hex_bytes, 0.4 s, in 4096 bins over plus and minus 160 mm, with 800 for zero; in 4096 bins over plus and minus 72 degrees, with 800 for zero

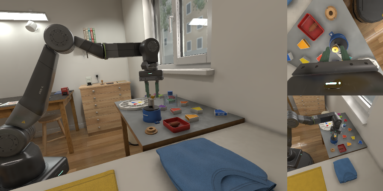R 33 142 665, 0 100 0, -97 0 26, 34. Camera 280, -2 21 98, 100 8 0

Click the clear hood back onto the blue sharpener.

67A79E6B483D7C86C5AFD
